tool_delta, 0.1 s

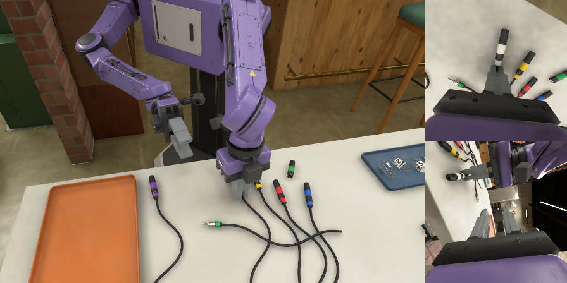R -53 440 467, 40 0 -92, 0 -100 0, 32. L 67 509 399, 1 100 0, 92 -1 40, 4. Camera 524, 1 67 74, 100 -1 0

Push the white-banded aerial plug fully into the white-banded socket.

R500500500500500500500 L500500502501500500519
